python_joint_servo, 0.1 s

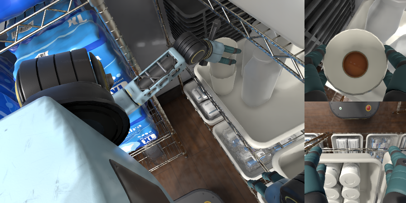R joints 55 19 -86 118 57 -98 6, 285 7 257, 0 0 -100, 0 100 0, 112, tips 19 -66 131, 19 66 131, -19 66 131, -19 -66 131. L joints -19 24 19 113 13 -58 111, 454 471 229, 63 30 -72, 42 -91 0, 91, tips 19 53 131, 19 -54 132, -19 -51 133, -19 51 132. Torso joints 703. Camera 170 30 773, -2 59 -81, 88 -38 -30
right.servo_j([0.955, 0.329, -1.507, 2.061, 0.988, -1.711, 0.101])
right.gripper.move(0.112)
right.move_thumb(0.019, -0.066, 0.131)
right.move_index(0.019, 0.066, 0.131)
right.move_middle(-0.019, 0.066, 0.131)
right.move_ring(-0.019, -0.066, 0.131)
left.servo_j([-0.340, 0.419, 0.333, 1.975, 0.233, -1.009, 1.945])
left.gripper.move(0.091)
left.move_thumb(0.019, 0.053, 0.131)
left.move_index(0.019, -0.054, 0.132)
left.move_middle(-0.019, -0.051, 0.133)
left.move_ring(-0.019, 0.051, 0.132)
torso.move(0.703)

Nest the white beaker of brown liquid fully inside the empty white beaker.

left.servo_j([-0.340, 0.406, 0.304, 1.902, 0.207, -0.929, 1.951])
left.gripper.move(0.077)
left.move_thumb(0.019, 0.045, 0.132)
left.move_index(0.019, -0.042, 0.133)
left.move_middle(-0.019, -0.042, 0.133)
left.move_ring(-0.019, 0.040, 0.133)
